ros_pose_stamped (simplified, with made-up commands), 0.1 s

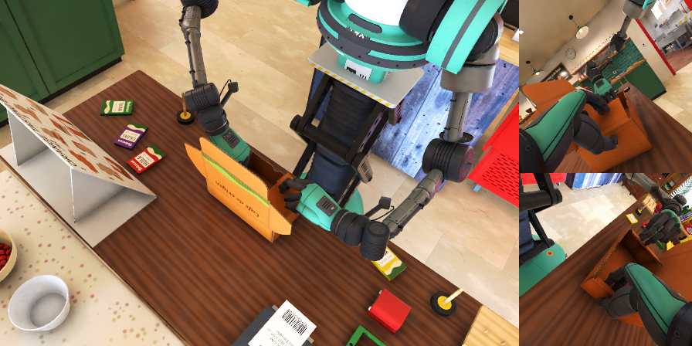R 425 -105 923, 3 -12 -99, -10 99 -12, 2, tips 17 36 124, 21 54 124, 2 52 121, -10 43 55, -22 42 50. L 432 91 971, -3 -64 -77, 2 77 -64, 49, tips 15 -15 124, 23 -78 126, 6 -79 124, -10 -40 66, -22 -39 60. Base. Camera 913 310 1750, -50 -34 -80, -63 78 6
right_pose: {position: {x: 0.4252, y: -0.1048, z: 0.9229}, orientation: {x: -0.052, y: 0.997, z: -0.061, w: 0.014}}
right_gripper: {position: 0.0023}
right_thumb: {thumb_x: 0.0168, thumb_y: 0.0358, thumb_z: 0.1238}
right_index: {index_x: 0.0213, index_y: 0.0543, index_z: 0.1238}
right_middle: {middle_x: 0.0017, middle_y: 0.0519, middle_z: 0.1214}
right_ring: {ring_x: -0.0101, ring_y: 0.0435, ring_z: 0.0554}
right_little: {little_x: -0.0222, little_y: 0.0418, little_z: 0.0505}
left_pose: {position: {x: 0.4324, y: 0.0909, z: 0.9711}, orientation: {x: -0.015, y: -0.940, z: 0.340, w: 0.013}}
left_gripper: {position: 0.0491}
left_thumb: {thumb_x: 0.0149, thumb_y: -0.0146, thumb_z: 0.1242}
left_index: {index_x: 0.0235, index_y: -0.0784, index_z: 0.1255}
left_middle: {middle_x: 0.0062, middle_y: -0.0790, middle_z: 0.1244}
left_ring: {ring_x: -0.0101, ring_y: -0.0403, ring_z: 0.0662}
left_little: {little_x: -0.0216, little_y: -0.0389, little_z: 0.0598}
base: {forward: 0.0000, left: 0.0000, turn_left: 0.000}

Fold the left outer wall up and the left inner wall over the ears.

right_pose: {position: {x: 0.4243, y: -0.1056, z: 0.9148}, orientation: {x: -0.052, y: 0.997, z: -0.062, w: 0.012}}
right_gripper: {position: 0.0000}
right_thumb: {thumb_x: 0.0214, thumb_y: 0.0753, thumb_z: 0.1017}
right_index: {index_x: 0.0197, index_y: 0.0365, index_z: 0.1152}
right_middle: {middle_x: 0.0053, middle_y: 0.0402, middle_z: 0.1148}
right_ring: {ring_x: -0.0102, ring_y: 0.0433, ring_z: 0.0556}
right_little: {little_x: -0.0217, little_y: 0.0418, little_z: 0.0504}
left_pose: {position: {x: 0.4339, y: 0.0874, z: 0.9641}, orientation: {x: -0.016, y: -0.967, z: 0.252, w: 0.008}}
left_gripper: {position: 0.0311}
left_thumb: {thumb_x: 0.0159, thumb_y: -0.0286, thumb_z: 0.1222}
left_index: {index_x: 0.0235, index_y: -0.0714, index_z: 0.1245}
left_middle: {middle_x: 0.0062, middle_y: -0.0740, middle_z: 0.1234}
left_ring: {ring_x: -0.0101, ring_y: -0.0403, ring_z: 0.0632}
left_little: {little_x: -0.0206, little_y: -0.0389, little_z: 0.0568}
